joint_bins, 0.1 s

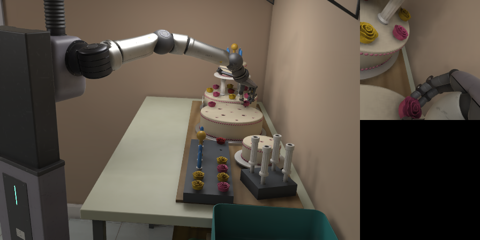R joints 103 10 -58 51 83 -42 -44, 624 -467 122, 0 0 -100, 92 -39 0, 24, tips 13 21 104, 20 58 105, 5 57 105, -8 36 47. Torso joints 774. Base. Camera -799 -1044 547, 80 51 -32, 54 -84 3

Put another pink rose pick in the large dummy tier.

128 128 128 128 128 128 128 30 128 128 128 128 128 128 128 128 128 128 128 128 128 128 128 128
